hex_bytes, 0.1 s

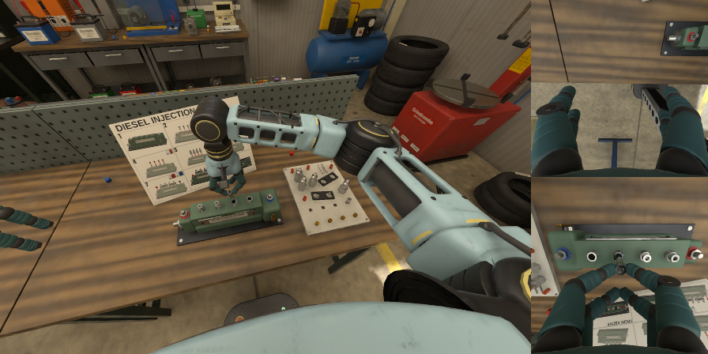R -104 423 300, 0 100 0, -98 0 -22, 9, tips 19 -11 131, 19 14 131, -19 7 128, -19 -6 128. L -444 288 93, 0 100 0, 98 0 22, 112, tips 19 66 131, 19 -66 131, -19 -66 131, -19 66 131. Base. Head -13 52. Camera 594, 0 78 62, 100 0 0

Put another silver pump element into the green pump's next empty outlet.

80080D80A800800800FFF8007ED8098007F17F2800800800800800800800800800800800800000800800800800800800800800800800800800800800800800800
